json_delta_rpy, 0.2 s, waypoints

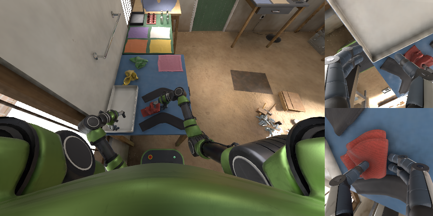R 503 32 786, -3 40 -92, 6 -91 -40, 40, tips 0 -29 146, 12 27 146, -12 27 146. L 342 285 882, 13 -7 -99, 84 -51 15, 66, tips 0 42 146, 12 -41 147, -12 -41 147. Base. Head 0 63. Camera 95 0 1575, 45 0 -89, 0 -100 0

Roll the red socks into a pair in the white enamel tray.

{"right": {"position": {"x": -0.2, "y": 0.4, "z": -2.6}, "rotation": {"roll": 1.0, "pitch": 0.1, "yaw": 0.0}, "grip": 0.29, "thumb": {"thumb_x": 0.0, "thumb_y": 3.0, "thumb_z": -1.0}, "index": {"index_x": 0.0, "index_y": -0.9, "index_z": 0.0}, "middle": {"middle_x": 0.0, "middle_y": -0.9, "middle_z": 0.0}}, "left": {"position": {"x": 0.3, "y": 0.3, "z": -0.1}, "grip": 0.52, "thumb": {"thumb_x": 0.0, "thumb_y": 0.3, "thumb_z": 0.0}, "index": {"index_x": 0.0, "index_y": 0.8, "index_z": 0.0}, "middle": {"middle_x": 0.0, "middle_y": 0.8, "middle_z": 0.0}}, "base": {"forward": 0.1, "left": 0.1, "turn_left": 0.0}, "head": {"pan": 0.1, "tilt": 0.0}}
